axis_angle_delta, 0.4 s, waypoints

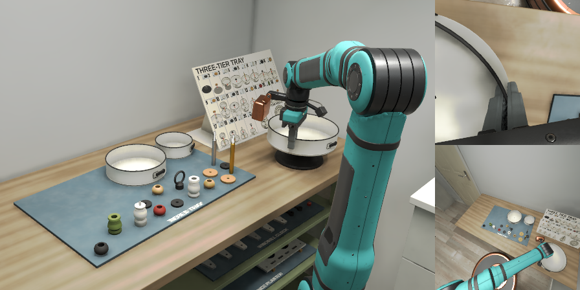R 527 49 852, 0 0 -100, -91 42 0, 3. Camera -835 310 1497, 90 -2 -43, 0 -100 4

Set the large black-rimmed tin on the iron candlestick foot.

position: 0.1 0.0 -0.6; rotation: -0.40 -0.92 -0.03 0.6; gripper: 0.0
